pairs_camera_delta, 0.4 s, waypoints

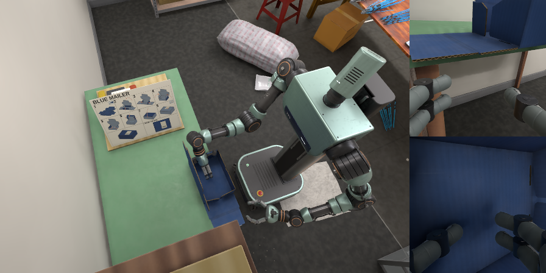R 14 203 1285, 27 80 54, 29 47 -84, 34, tips 0 -25 144, 12 27 147, -12 27 147. L 239 395 1261, -97 -11 20, 19 -89 42, 57, tips 0 37 145, 12 -36 147, -12 -37 146. Base. Camera 2038, 2 -43 -90

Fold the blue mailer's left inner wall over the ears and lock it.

R: position x=+2 y=+3 z=+13 rotation rx=+0.3 ry=+0.9 rz=-0.3 grip=+29 thumb thumb_x=+0 thumb_y=-29 thumb_z=+3 index index_x=+0 index_y=+0 index_z=+0 middle middle_x=+0 middle_y=+0 middle_z=+0 | L: position x=-44 y=-6 z=+2 rotation rx=-2.4 ry=+0.2 rz=+0.7 grip=+1 thumb thumb_x=+0 thumb_y=+0 thumb_z=+0 index index_x=+0 index_y=+0 index_z=+0 middle middle_x=+0 middle_y=+0 middle_z=+0 | base forward=+0 left=+0 turn_left=+0.0
